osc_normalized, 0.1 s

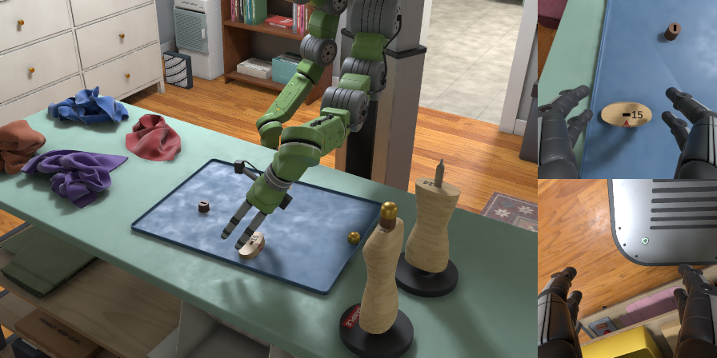R 179 -182 447, 0 0 -100, 0 100 0, 126, tips 18 -74 147, 18 74 147, -18 74 147, -18 -74 147. L 609 443 844, 29 -41 -86, -81 -59 1, 98, tips 18 57 147, 18 -57 147, -18 -57 147, -18 57 147. Base. Camera 1110 1413 1627, -43 -74 -52, -86 51 -1

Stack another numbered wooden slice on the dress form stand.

[0.000, 0.000, 0.000, 0.000, 0.000, 0.000, -1.00, 0.000, 0.000, 0.000, 0.000, 0.000, 0.000, 0.000, 0.000, 0.000, 0.000, 0.000, 0.000, 0.001, -0.004, -0.013, 0.000, 0.000, 0.000, -0.56, 0.000, 0.000, 0.000, 0.000, 0.000, 0.000, 0.000, 0.000, 0.000, 0.000, -0.007, 0.000, 0.000, 0.000, 0.000]
